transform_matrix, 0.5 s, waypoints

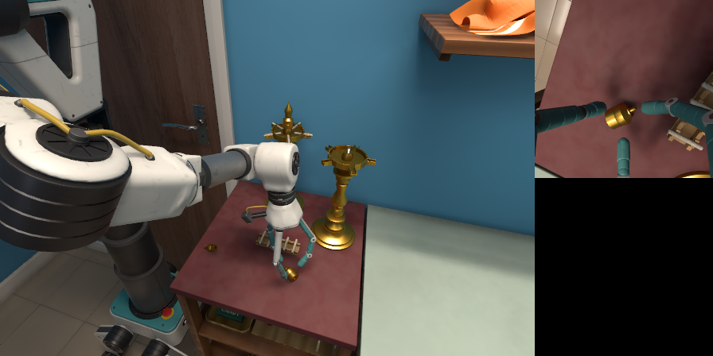R 537 -22 42, 13 -9 -99, 8 99 -8, 47, tips 0 -30 199, 26 15 199, -26 15 199. Camera 619 -445 638, -24 76 -60, 95 30 -1
matrix: -0.988 0.081 0.130 0.537 0.069 0.993 -0.094 -0.022 -0.137 -0.084 -0.987 0.042; gripper: 0.047; thumb: 0.000 -0.030 0.199; index: 0.026 0.015 0.199; middle: -0.026 0.015 0.199

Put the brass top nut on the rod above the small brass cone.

matrix: -0.988 0.080 0.132 0.537 0.068 0.993 -0.094 -0.022 -0.138 -0.084 -0.987 0.017; middle: -0.025 0.014 0.199
